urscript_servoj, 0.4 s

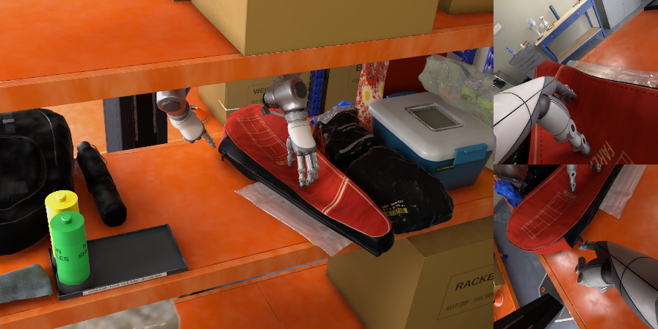R joints 80 84 -80 124 125 -62 52, 447 -222 122, -73 41 -54, 66 27 -70, 0, tips 27 85 102, 35 142 117, 6 43 71, -11 40 63. L joints 89 28 -95 83 59 -48 67, 753 -67 45, 1 0 -100, -91 42 0, 95, tips 10 1 135, 24 -110 135, 6 -109 135, -11 -104 132. Torso joints 686. Base. Camera 1663 -1296 1064, -56 62 -55, 72 69 5
servoj([1.4009, 1.4589, -1.4038, 2.1705, 2.1842, -1.0742, 0.9138]) # right
rq_move(255) # right
set_thumb([0.027, 0.085, 0.102]) # right
set_index([0.035, 0.142, 0.117]) # right
set_middle([0.006, 0.043, 0.071]) # right
set_ring([-0.011, 0.040, 0.063]) # right
servoj([1.5617, 0.4858, -1.6513, 1.4493, 1.0252, -0.8311, 1.1609]) # left
rq_move(22) # left
set_thumb([0.010, 0.001, 0.135]) # left
set_index([0.024, -0.110, 0.135]) # left
set_middle([0.006, -0.109, 0.135]) # left
set_ring([-0.011, -0.104, 0.132]) # left
set_torso([0.686])
set_base([0.000, 0.000, 0.0000])

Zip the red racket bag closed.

servoj([1.3570, 1.4886, -1.3536, 2.2069, 2.1478, -1.0403, 0.6463]) # right
set_thumb([0.027, 0.086, 0.103]) # right
set_index([0.032, 0.119, 0.131]) # right
set_middle([0.006, 0.043, 0.070]) # right
set_ring([-0.010, 0.040, 0.063]) # right
servoj([1.5483, 0.4840, -1.6551, 1.4489, 1.0091, -0.8225, 1.1714]) # left
rq_move(11) # left
set_thumb([0.009, 0.006, 0.134]) # left
set_index([0.025, -0.110, 0.135]) # left
set_middle([0.006, -0.109, 0.136]) # left
